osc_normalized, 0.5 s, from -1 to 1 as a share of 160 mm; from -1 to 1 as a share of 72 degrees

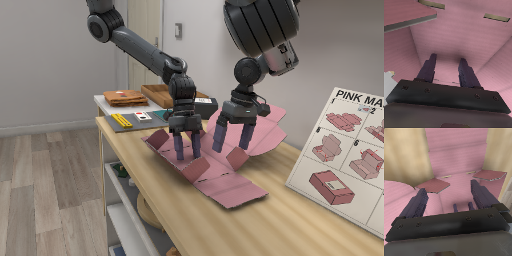R 355 -100 92, -14 3 -99, -98 -16 14, 94. L 290 23 20, -2 -38 -93, 100 6 -4, 49. Base. Camera -93 -693 402, 45 83 -34, 89 -46 6

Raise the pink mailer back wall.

[-0.258, -0.042, -0.029, -0.004, 0.042, -0.001, -1.00, 0.000, 0.000, 0.000, 0.000, 0.000, 0.000, -0.07, 0.000, 0.000, 0.000]
